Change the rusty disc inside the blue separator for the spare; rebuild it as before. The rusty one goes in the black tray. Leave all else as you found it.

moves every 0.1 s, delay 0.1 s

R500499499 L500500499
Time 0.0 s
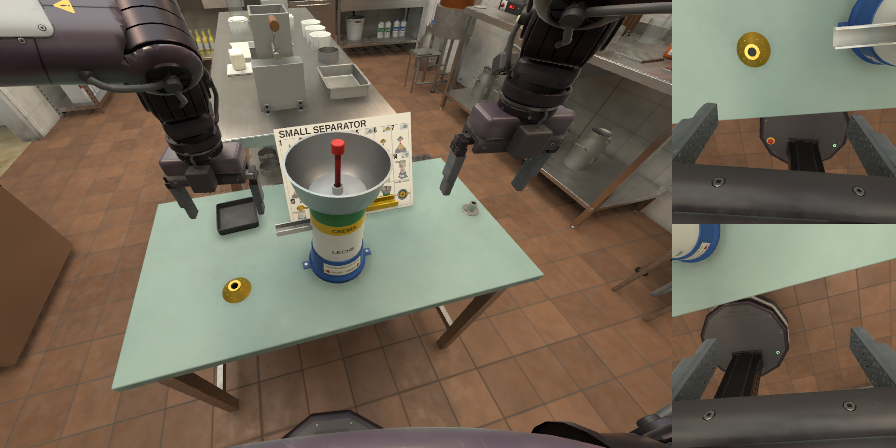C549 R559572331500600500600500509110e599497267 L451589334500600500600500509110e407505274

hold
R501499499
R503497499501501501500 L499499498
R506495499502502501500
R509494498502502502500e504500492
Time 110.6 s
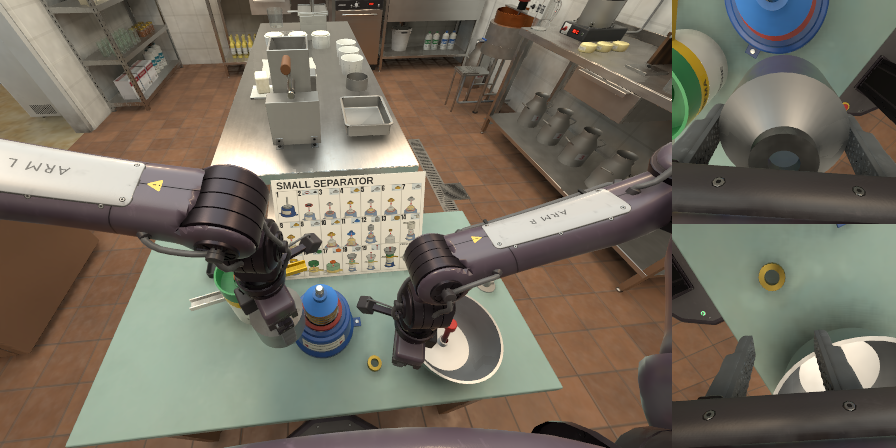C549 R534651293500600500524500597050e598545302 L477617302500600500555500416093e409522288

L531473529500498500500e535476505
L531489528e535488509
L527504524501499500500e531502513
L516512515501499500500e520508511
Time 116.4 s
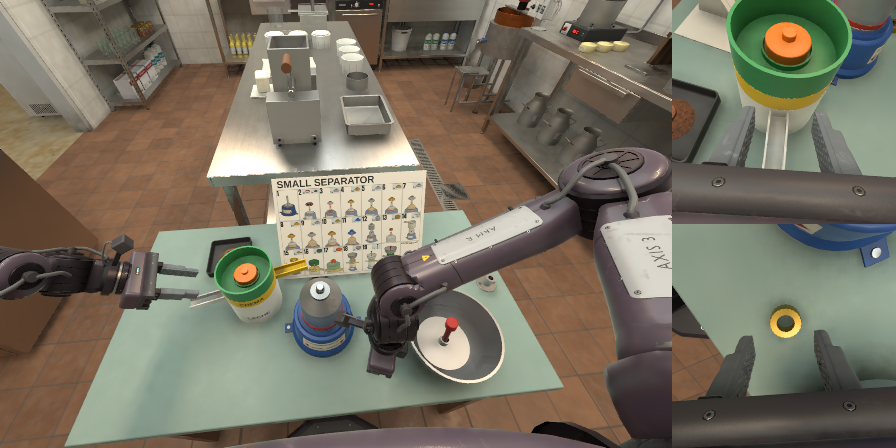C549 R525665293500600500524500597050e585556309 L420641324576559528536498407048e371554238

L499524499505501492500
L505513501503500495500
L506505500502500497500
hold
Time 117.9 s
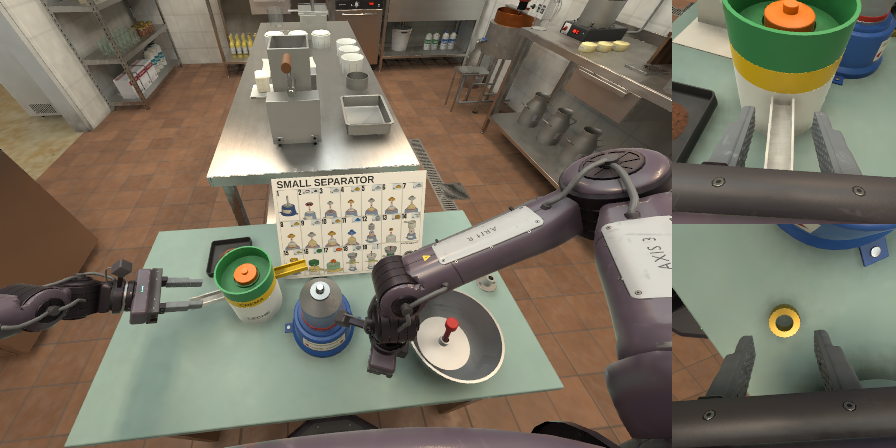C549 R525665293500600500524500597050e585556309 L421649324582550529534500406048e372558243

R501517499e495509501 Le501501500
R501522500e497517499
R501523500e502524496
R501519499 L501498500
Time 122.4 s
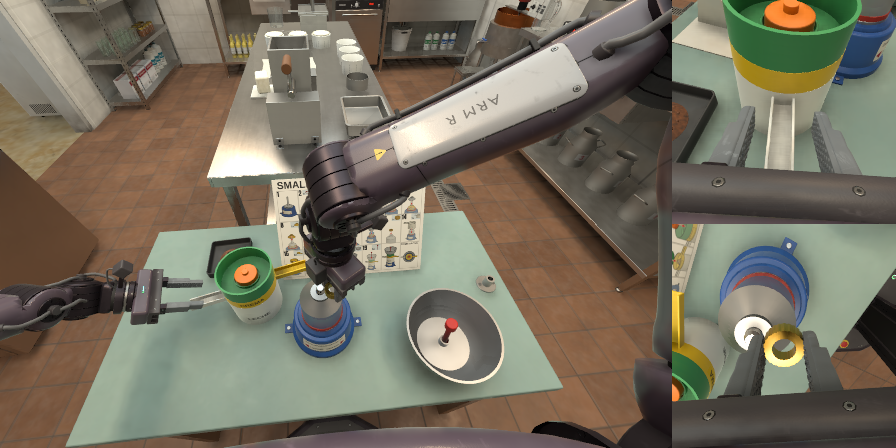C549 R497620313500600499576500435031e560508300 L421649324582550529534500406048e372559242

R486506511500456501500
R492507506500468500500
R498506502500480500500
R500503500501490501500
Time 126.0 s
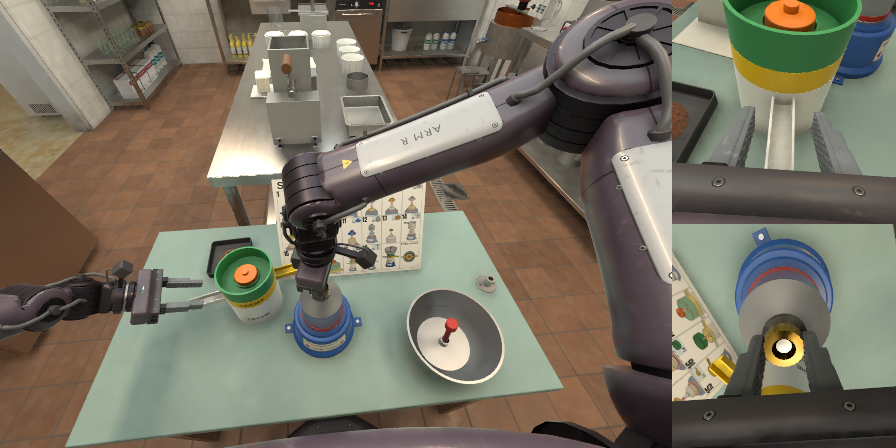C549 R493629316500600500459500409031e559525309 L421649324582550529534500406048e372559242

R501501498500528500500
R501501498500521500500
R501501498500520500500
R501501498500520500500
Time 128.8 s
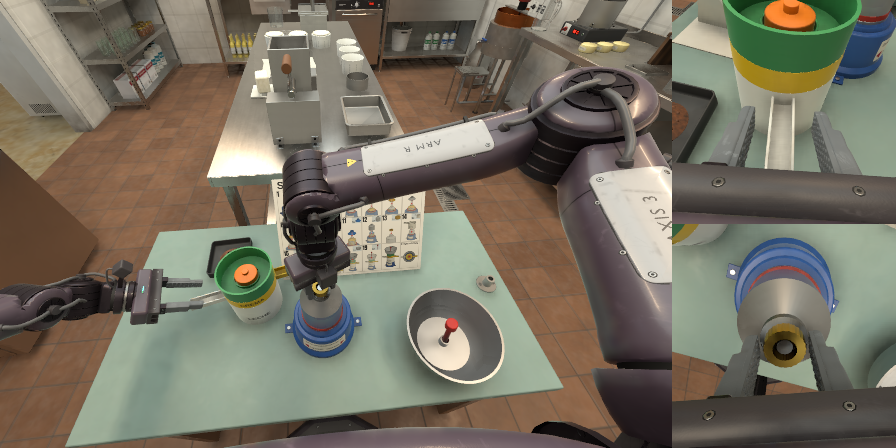C549 R493630316500600500586500551041e562536312 L421649324582550529534500406048e372559242

R501499499500493500500e496494499
R501499499500493500500
R501499499501492500500
R502499500501488500500
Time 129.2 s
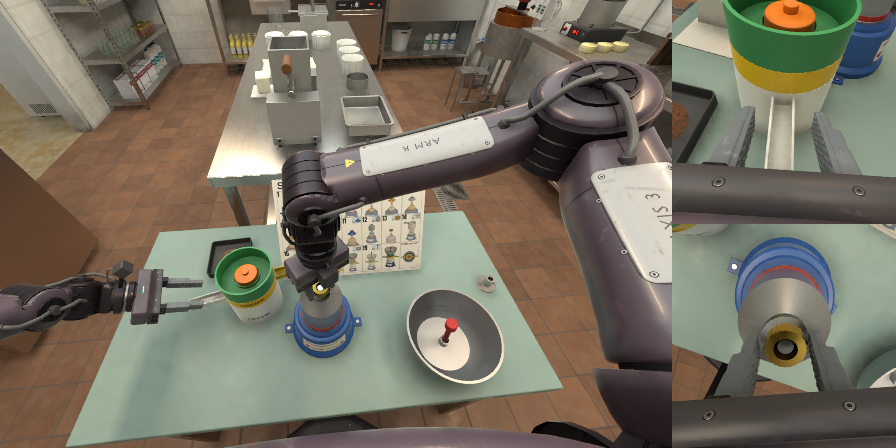C549 R493630316500600500581500559041e562534312 L421649324582550529534500406048e372559242

R501499500500484501500
R501500499500482501500
R501500499500481500500
R501499499500480500500
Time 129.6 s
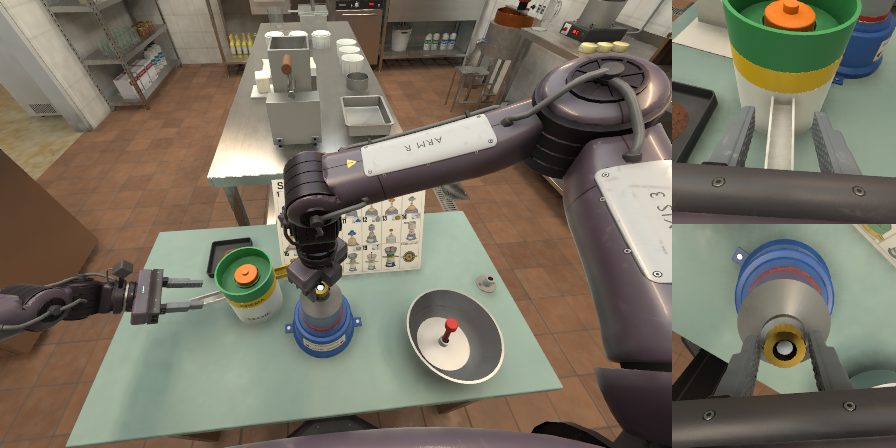C549 R493630316500600500561500579041e562533312 L421649324582550529534500406048e372559242

R501499499500478500500
R502500499500465500500e494490497
R501500499500450500500
R501499499500444500500
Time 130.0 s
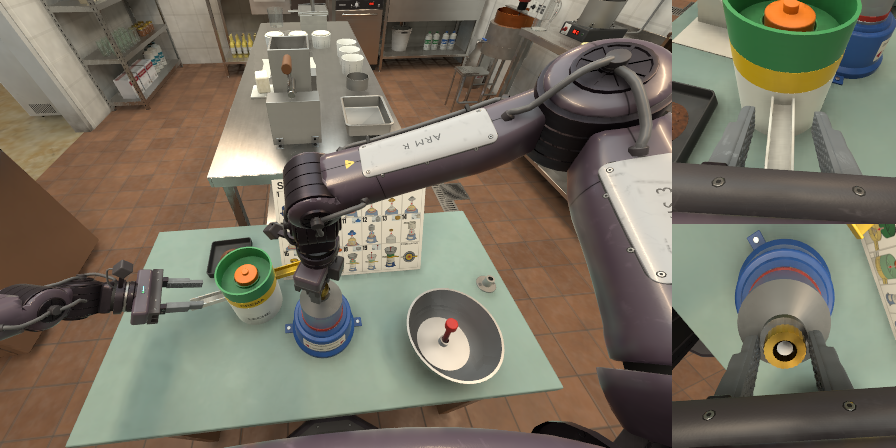C549 R493630316500600500512500599041e560529310 L421649324582550529534500406048e372559242

R501499498500445500500e492486495
R501499499500458500500
R501499499500473500500
R501500499500480500500
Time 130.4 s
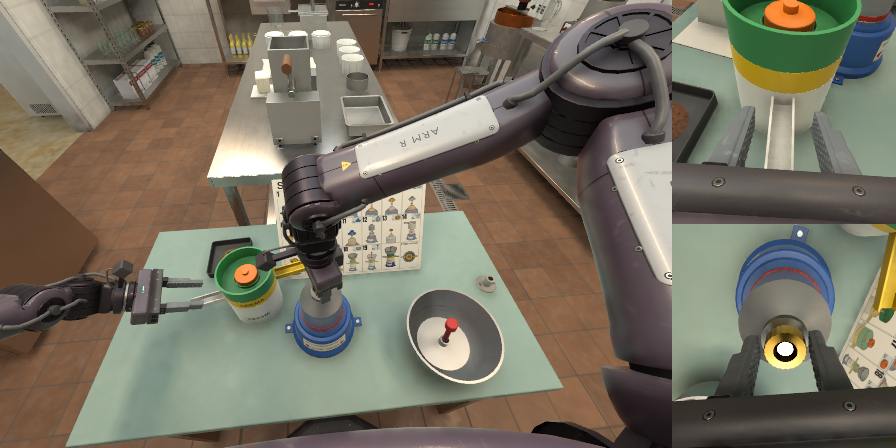C549 R493630316500600500450501586041e558524309 L421649324582550529534500406048e372559242

R502500499501481500500
R501499499501481501500
R501499499500479501500e496493497
R502499499500465500500
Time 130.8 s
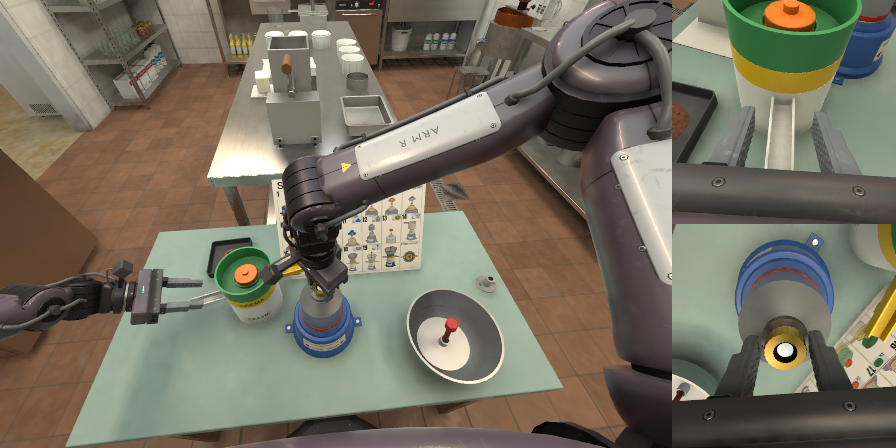C549 R493630316500600500429500570041e558522308 L421649324582550529534500406048e372559242

R501499499500450500500
R501500499500444500500e488486492
R501500499500445500500
R501499499500458500500
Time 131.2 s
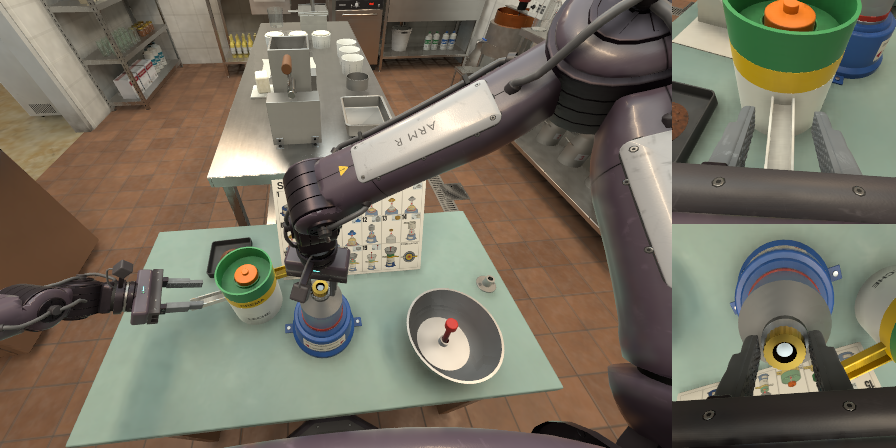C549 R493630316500600500400500494041e553515304 L421649324582550529534500406048e372559242

R501499499500473500500
R501499499500480500500
R501499499500481500500
R501499499500481501500
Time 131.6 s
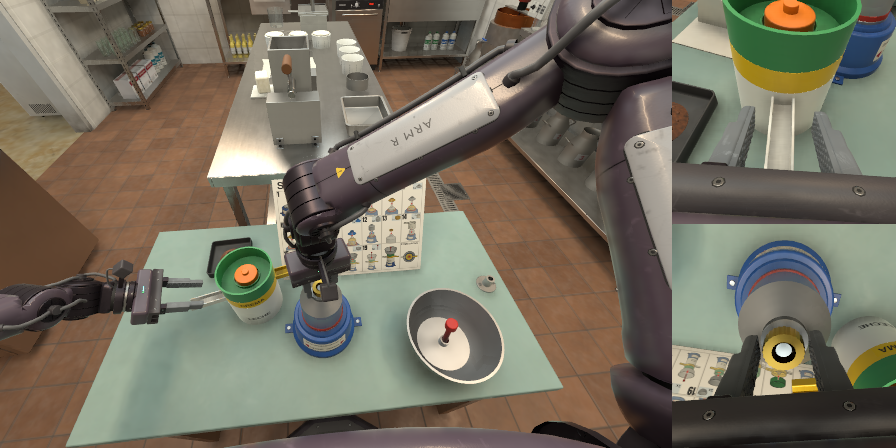C549 R493630316501600500408500462041e552513303 L421649324582550529534500406048e372559242

R501500499500479501500
R501500500500465500500e489491493
R501499499500453500500
R501499499500460500500
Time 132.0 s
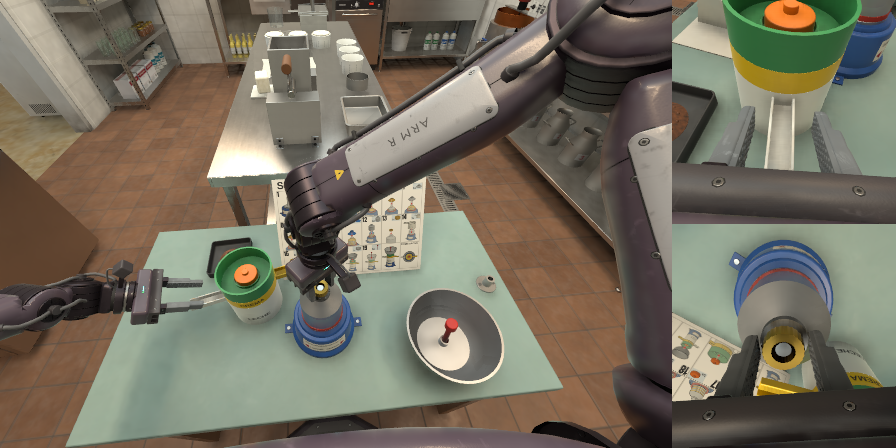C549 R493630316500600500442500419041e548509300 L421649324582550529534500406048e372559242

R501499499500473500500e497500499
R501499499500479500500
R502500499500481501500e499501501
R502500499500481500500
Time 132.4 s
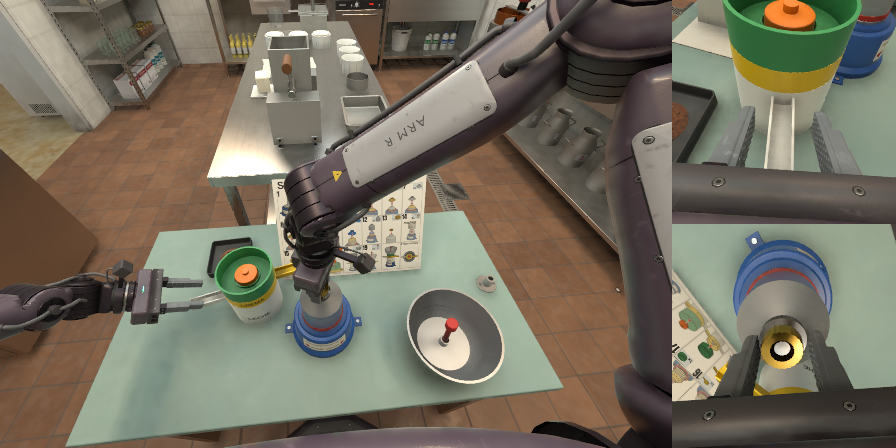C549 R493630316500600500475500403041e548508299 L421649324582550529534500406048e372559242

R501499499500479500500e499503502
R500499499501465500500e500503502
R501500499500450501500e500502501
R502499499500443500500e500502501
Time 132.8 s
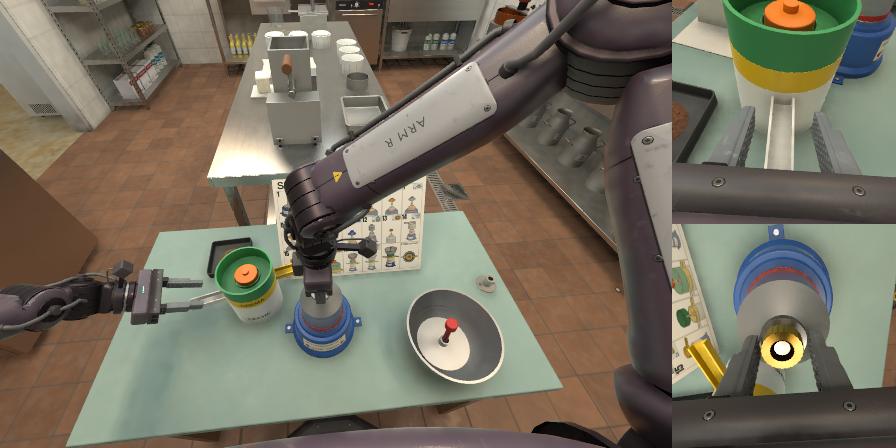C549 R493630316500600500528500404041e548508299 L421649324582550529534500406048e372559242

R501499499500445500500e498500500
R501500499500459500500e498502501
R501499499500473500500e500504503
R501499499500480500500
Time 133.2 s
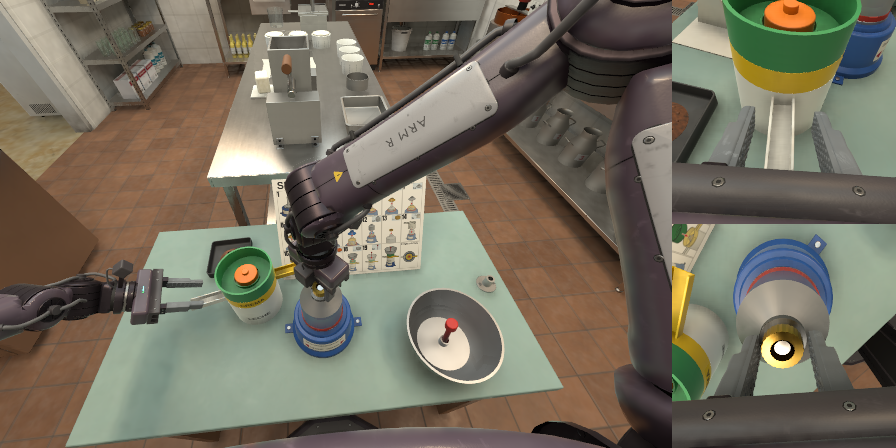C549 R493630316500600500580500440041e548509299 L421649324582550529534500406048e372559242

R501499499500481500500
R501500499500481500500
R501500499500481500480
R501500499500481500500
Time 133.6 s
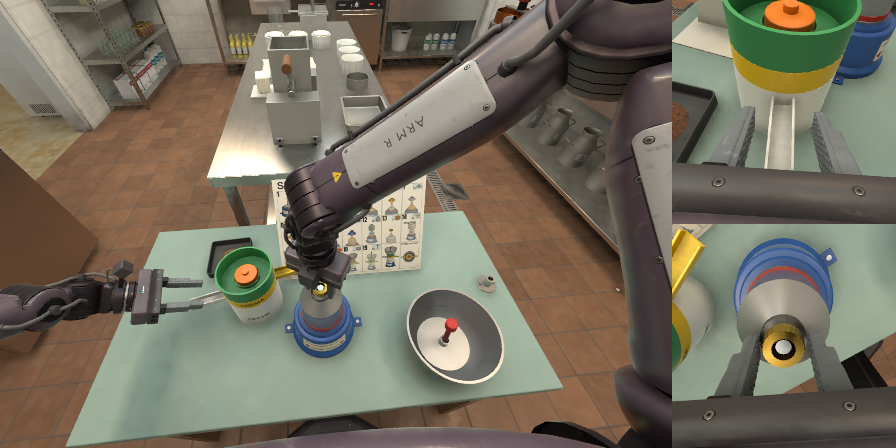C549 R493630316500600500594500465041e546507298 L421649324582550529534500406048e372559242

R501499499500482500500
R501499499500488500500
hold
hold
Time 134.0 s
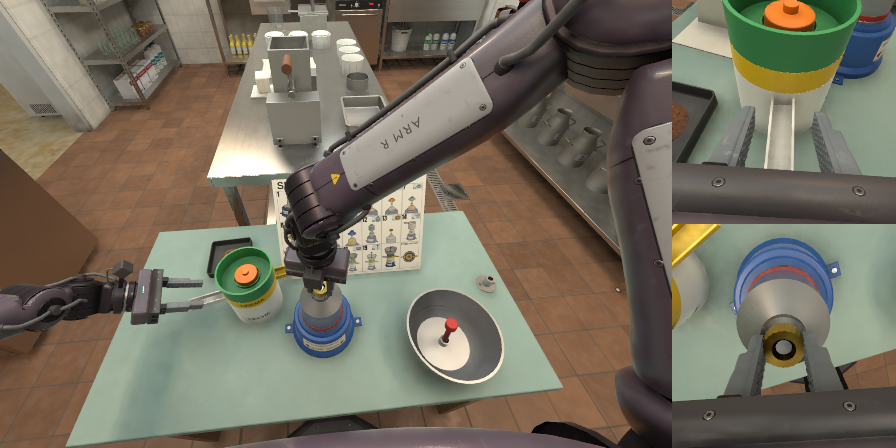C549 R493630316500600500599500483031e545506297 L421649324582550529534500406048e372559242

hold
hold
R501499499500509500500
R501499499500520500500
R501499499500536500500
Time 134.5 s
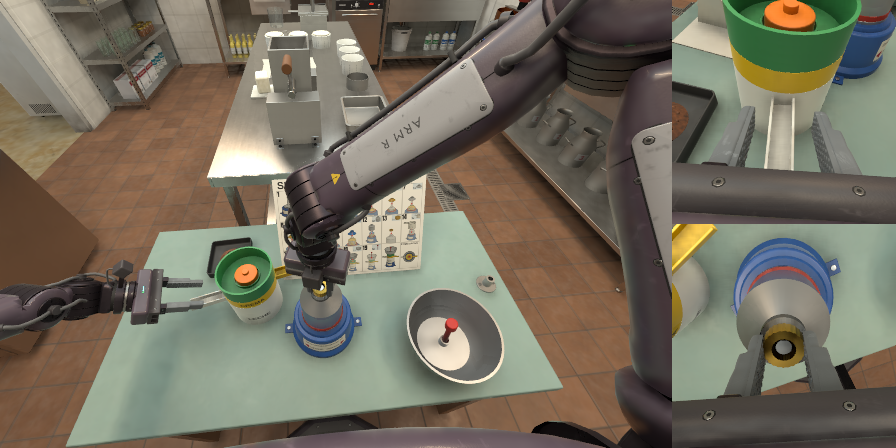C549 R493630316500600500595500469031e546507298 L421649324582550529534500406048e372559242

R502499499500551500500
R502499499500557500500
R502499499500558500500e510514510
R502499499501558500500
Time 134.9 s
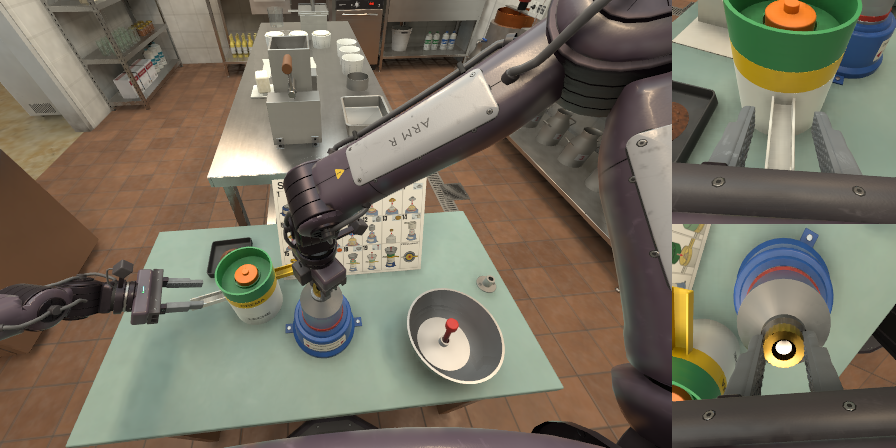C549 R493630316500600500542500409031e552513302 L421649324582550529534500406048e372559242

R502499498500558500500
R502499498500558500500
R502499498500558500500
R502499497500558500500e506514507
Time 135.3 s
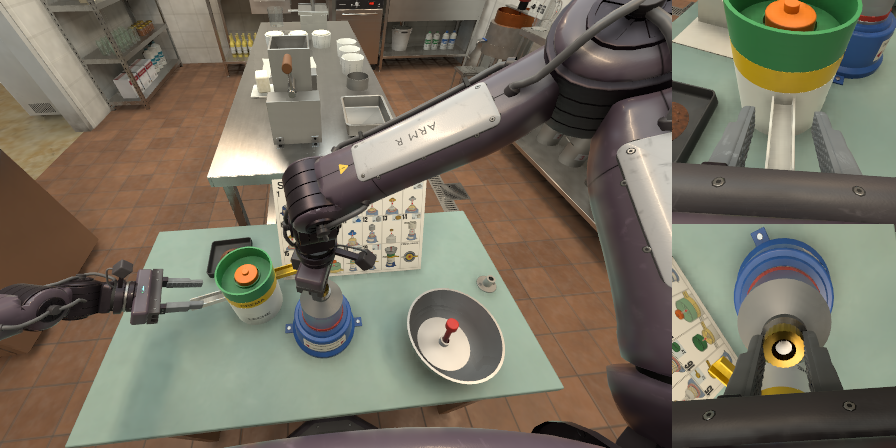C549 R493630316500600500466500406031e555518306 L421649323582550529534500406048e372559242

R502499497500558500500
R502499497500557500500
R502499497500557500500
R502499497500558500500e503513505
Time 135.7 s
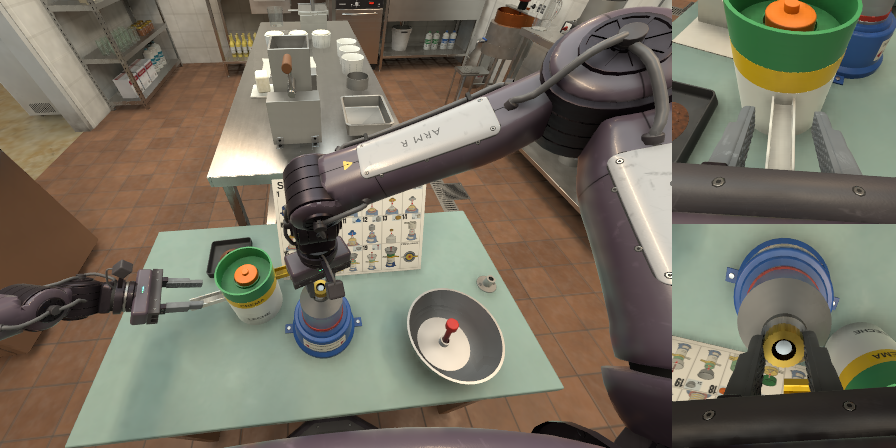C549 R493630316500600500403500476031e560527309 L421649323582550529534500406048e372559242

R502499496500558500500
R501499496500558500500
R501499496500558500500
R501499497500557500500e499506502
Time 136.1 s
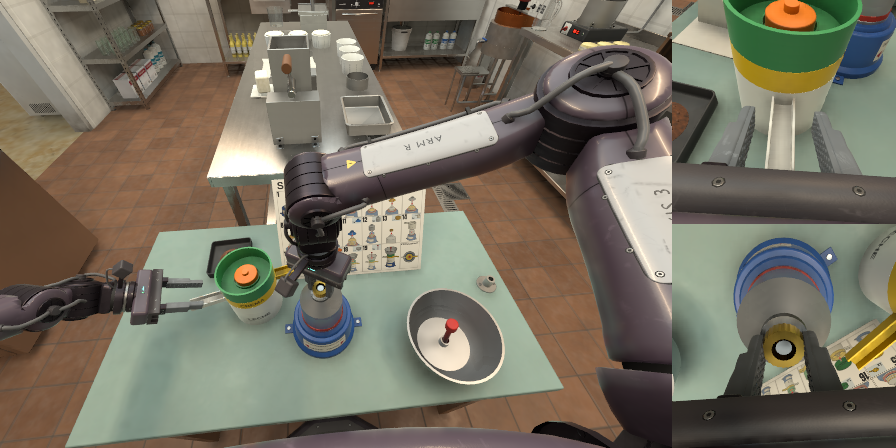C549 R493630316500600500421500561031e562533311 L421649323582550529534500406048e372559242

R500499497500557500500e496499500
R500499497500558500500e497498500
R500499497500558500500e498502501
R500499497500558500500e497500500
